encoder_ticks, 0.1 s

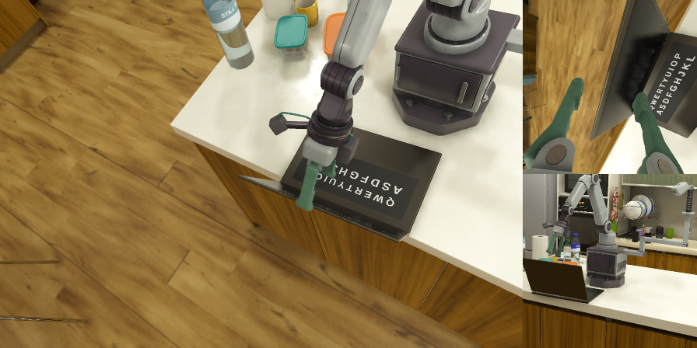R joints 8 23 113 -5 21 -96, 457 -71 258, 38 -9 -92, -92 -7 -38, 80. Camera 695 145 887, -29 -43 -85, -53 81 -24
2138,2311,3334,1986,2287,952,80

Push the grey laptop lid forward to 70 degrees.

2138,2314,3336,1983,2282,954,80
